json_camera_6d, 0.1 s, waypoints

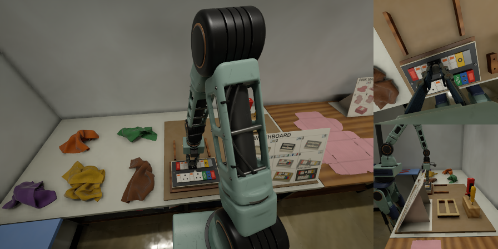R 30 199 751, 0 69 73, 100 -3 3, 23. Base. Camera 780, 0 -69 -73
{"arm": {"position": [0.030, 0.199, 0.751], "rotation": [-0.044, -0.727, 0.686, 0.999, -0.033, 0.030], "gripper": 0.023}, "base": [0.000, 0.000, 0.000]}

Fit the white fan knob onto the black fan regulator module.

{"arm": {"position": [0.030, 0.199, 0.751], "rotation": [-0.044, -0.721, 0.691, 0.999, -0.037, 0.025], "gripper": 0.015}, "base": [0.000, -0.001, 0.000]}
